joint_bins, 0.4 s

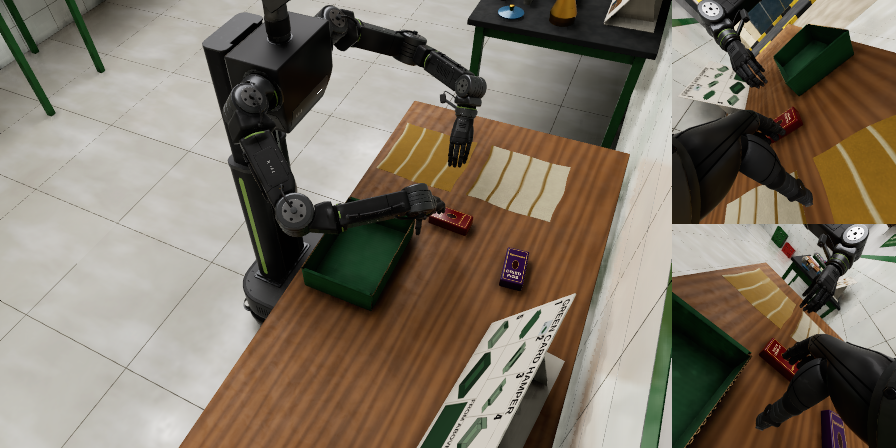R joints 56 35 -60 83 91 -70 -54, 533 -104 929, 0 0 -100, 2 100 0, 77, tips 12 -6 105, 18 84 106, 4 84 106, -10 84 102, -23 81 89. L joints 45 47 -50 93 89 -69 -50, 509 185 928, 0 0 -100, -18 98 0, 77, tips 13 6 105, 18 -84 106, 4 -84 106, -11 -85 102, -23 -84 88. Torso joints 780. Base. Camera 872 -1062 2075, -36 55 -75, 87 48 -7

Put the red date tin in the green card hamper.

128 129 128 128 128 128 128 244 128 128 128 128 128 128 128 128 128 128 128 128 128 128 128 128 128 128 129 128 128 129 246 128 128 128 128 128 128 128 128 128 128 128 128 128 128 128 128 166 198 132
